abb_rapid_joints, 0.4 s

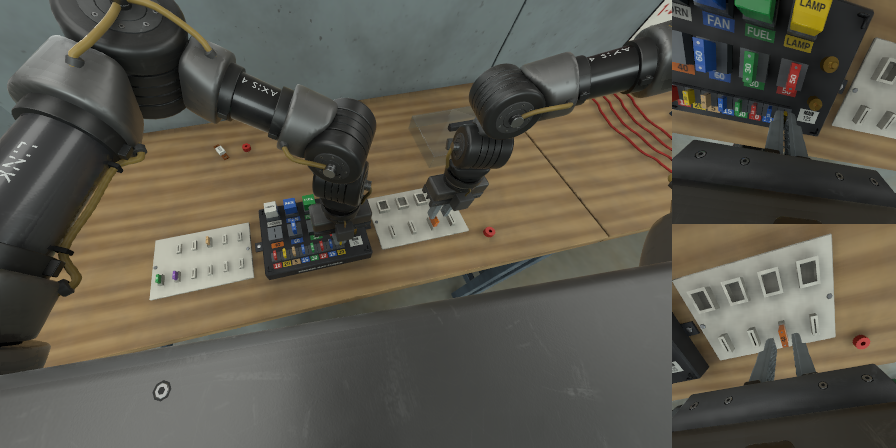R joints 101 45 -122 128 -66 -8 -14, 399 -303 66, 0 0 -100, 7 -100 0, 23. L joints 98 -13 -111 104 -66 2 30, 368 -60 69, 0 0 -100, 7 -100 0, 4. Torso joints 746. Base. Camera 115 -11 604, 47 -8 -88, -16 -99 0
T_ROB_R: MoveAbsJ [101.0,44.8,-122.2,128.2,-66.0,-8.4,-14.4], vmax, fine, tool0;
T_ROB_R: g_MoveTo 22.7;
T_ROB_L: MoveAbsJ [97.7,-13.1,-111.3,104.4,-65.8,1.6,30.3], vmax, fine, tool0;
T_ROB_L: g_MoveTo 4.1;
Set_torso [746.1];
Set_base [0.0,0.0,0.0];

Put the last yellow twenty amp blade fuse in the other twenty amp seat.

T_ROB_R: MoveAbsJ [100.9,44.8,-122.2,127.8,-65.9,-8.3,-14.8], vmax, fine, tool0;
T_ROB_L: MoveAbsJ [96.0,-13.4,-112.6,103.0,-65.2,0.5,29.5], vmax, fine, tool0;
T_ROB_L: g_MoveTo 0.1;
